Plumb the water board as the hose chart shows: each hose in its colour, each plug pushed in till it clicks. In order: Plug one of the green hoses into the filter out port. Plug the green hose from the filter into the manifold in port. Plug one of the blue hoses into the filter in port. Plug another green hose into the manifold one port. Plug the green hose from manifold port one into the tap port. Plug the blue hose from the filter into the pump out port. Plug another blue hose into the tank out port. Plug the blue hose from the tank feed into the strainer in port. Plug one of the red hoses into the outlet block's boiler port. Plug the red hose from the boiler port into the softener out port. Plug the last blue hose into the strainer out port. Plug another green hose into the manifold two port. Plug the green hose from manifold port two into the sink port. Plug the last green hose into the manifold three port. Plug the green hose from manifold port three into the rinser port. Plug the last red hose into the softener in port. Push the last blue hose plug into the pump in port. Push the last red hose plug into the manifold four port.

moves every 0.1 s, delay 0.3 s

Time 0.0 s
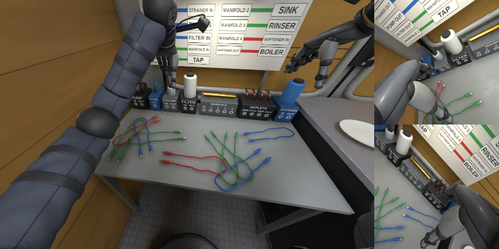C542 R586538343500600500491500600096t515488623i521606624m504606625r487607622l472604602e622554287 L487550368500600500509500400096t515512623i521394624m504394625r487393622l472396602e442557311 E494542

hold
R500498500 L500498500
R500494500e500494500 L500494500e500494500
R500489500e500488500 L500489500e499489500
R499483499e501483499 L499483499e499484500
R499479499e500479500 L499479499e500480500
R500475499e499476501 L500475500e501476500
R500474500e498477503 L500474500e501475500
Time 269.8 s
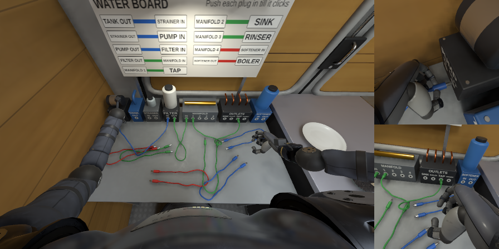C555 R577637316453587514528500596014t517526606i517567607m506544574r490540566l479539560e637542247 L391670373511591540599487503003t516466606i518442608m506455562r490457556l478458551e413616274 E494554

L500499500508502500500t503487494
R500500500 L499500501
L499501503
L499501503t503488494i503513493
L500501503t504487494i503514492
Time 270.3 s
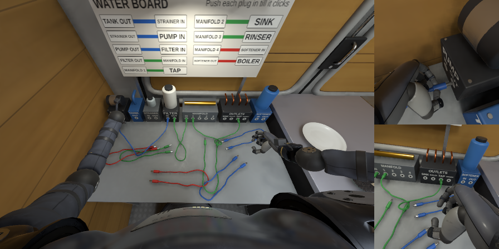C555 R577637316453587514528500596014t517526606i517567607m506544574r490540566l479539560e637542247 L391670373512588546599487501002t516466606i518442608m506455563r490457556l478458551e411617270 E494554

L500502502
hold
L501500502
L502499502
L502498502
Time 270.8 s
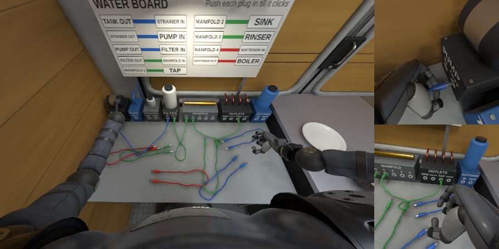C555 R577637316453587514528500596014t517526606i517567607m506544574r490540566l479539560e637542247 L391670373512588546599487501002t516466606i518443608m506455563r490457556l478458551e411617271 E494554

L502497503
L502496503
L502495503501500500500
L501496502
L501497503
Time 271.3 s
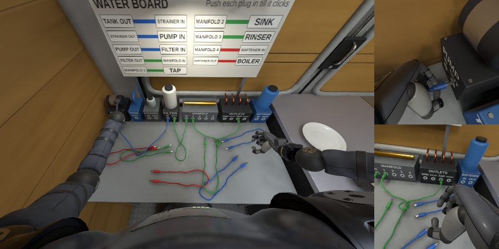C555 R577637316453587514528500596014t517526606i517567607m506544574r490540566l479539560e637542247 L391669373511588546599487501002t517466606i518442608m506455563r490457556l478458551e411617271 E494554

L500499503
L499500503
L498502502
L498503502
L499502503
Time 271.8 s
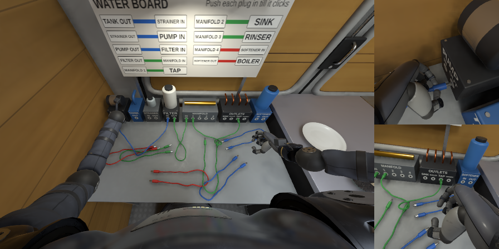C555 R577637316453587514528500596014t517526606i517567607m506544574r490540566l479539560e637542247 L391669373511588546599487501002t517466606i518442608m506455563r490457556l478458551e411618270 E494554

L501501504
L501500504
hold
hold
L500499495
